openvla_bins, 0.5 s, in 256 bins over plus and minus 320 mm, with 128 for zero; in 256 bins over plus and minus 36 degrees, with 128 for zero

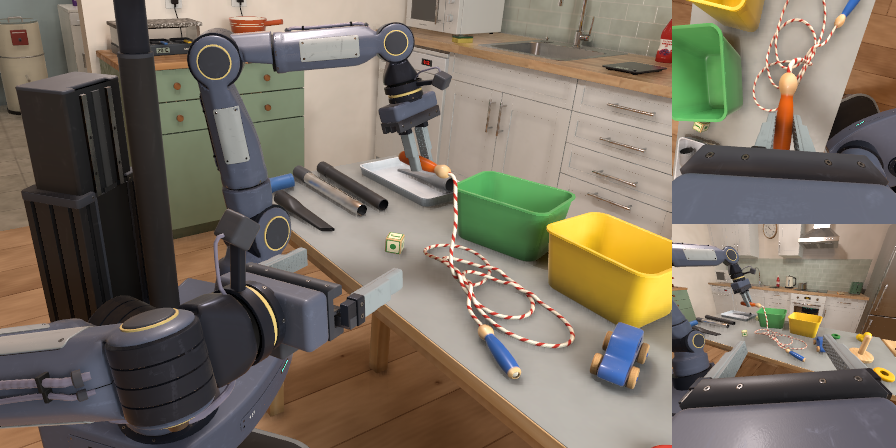R 6 47 600, 60 -26 76, 80 14 -59, 110. L 161 -117 1106, 27 92 30, -74 39 -55, 23. Base. Camera 573, 2 -91 -42

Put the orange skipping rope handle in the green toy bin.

128 128 128 128 128 128 255 162 117 145 132 119 120 45 128 128 128
